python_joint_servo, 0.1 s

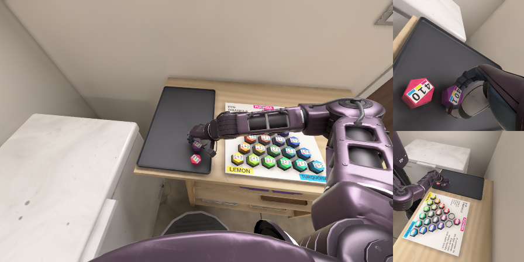R joints 79 45 -106 123 44 -45 45, 416 -34 874, 0 0 -100, 63 78 0, 33, tips 13 16 105, 20 61 106, 6 62 105, -8 34 55, -17 33 50. Torso joints 675. Base. Camera 123 -8 1385, 57 -4 -82, -8 -100 0
arm.servo_j([1.371, 0.780, -1.848, 2.141, 0.760, -0.783, 0.779])
arm.gripper.move(0.033)
arm.move_thumb(0.013, 0.016, 0.105)
arm.move_index(0.020, 0.061, 0.106)
arm.move_middle(0.006, 0.062, 0.105)
arm.move_ring(-0.008, 0.034, 0.055)
arm.move_little(-0.017, 0.033, 0.050)
torso.move(0.675)
base.move(0.000, 0.000, 0.000)

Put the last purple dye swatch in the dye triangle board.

arm.gripper.move(0.018)
arm.move_thumb(0.013, 0.027, 0.102)
arm.move_index(0.020, 0.058, 0.104)
arm.move_middle(0.006, 0.059, 0.104)
arm.move_ring(-0.008, 0.034, 0.053)
arm.move_little(-0.017, 0.033, 0.049)
